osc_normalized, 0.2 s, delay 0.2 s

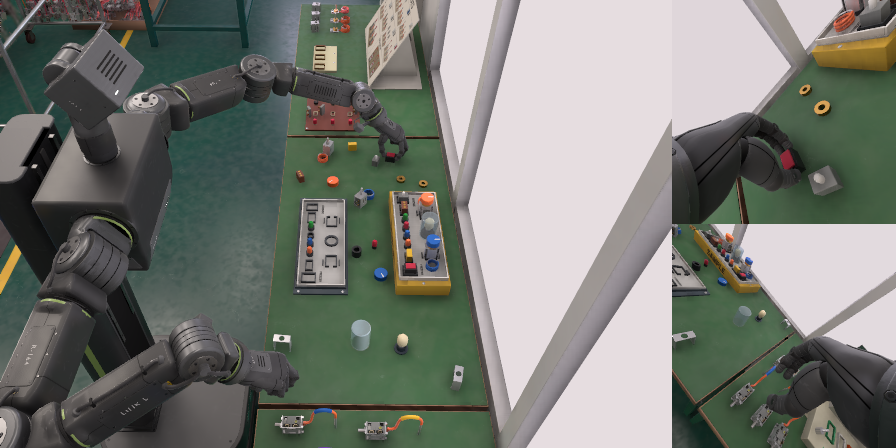R 389 -365 191, 0 0 -100, 97 25 0, 28, tips 12 19 104, 20 59 106, 5 60 105, -8 34 55, -18 33 50. L 656 444 22, 0 -1 -100, -98 20 0, 26, tips 12 -20 105, 20 -58 106, 6 -59 105, -8 -34 55, -18 -32 50. Base. Camera 498 -819 1090, 0 68 -74, 100 1 1

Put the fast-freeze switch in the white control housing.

[0.000, 0.000, 0.000, 0.000, 0.000, 0.000, 0.29, 0.000, 0.000, 0.000, 0.000, 0.000, 0.000, 0.000, 0.000, 0.000, 0.000, 0.000, 0.000, 0.000, 0.000, 0.000, 0.001, 0.001, 0.020, 0.000, 0.000, 0.000, 0.79, -0.005, 0.003, 0.003, 0.000, 0.012, 0.000, -0.001, 0.012, 0.000, 0.000, 0.000, -0.008, 0.000, -0.006, -0.008, 0.000, 0.000, 0.000]
